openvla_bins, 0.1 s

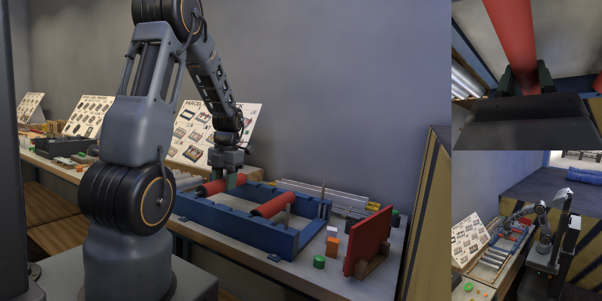R -5 97 779, -6 98 17, 80 15 -58, 37. Base. Camera 299, 6 -98 -17

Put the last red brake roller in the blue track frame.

128 130 128 128 128 128 0 128 128 128
